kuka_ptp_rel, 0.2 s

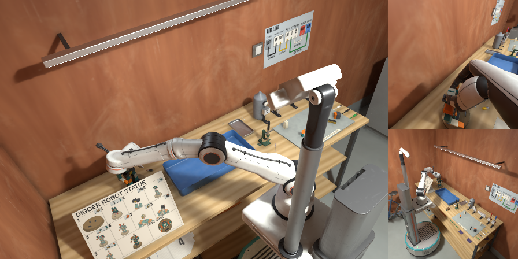R joints -47 57 50 -75 83 125, 756 467 224, 56 22 -80, 32 -95 -4, 7, tips 21 46 176, 22 84 178, 9 64 89, -15 60 79, -31 60 72. Torso joints 557. Base. Camera -339 650 1251, 66 -37 -65, -58 -81 -12

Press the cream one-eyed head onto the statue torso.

PTP_REL {A1 0.00, A2 0.34, A3 0.10, A4 0.01, A5 -0.34, A6 0.48}
GRIP(0.0)
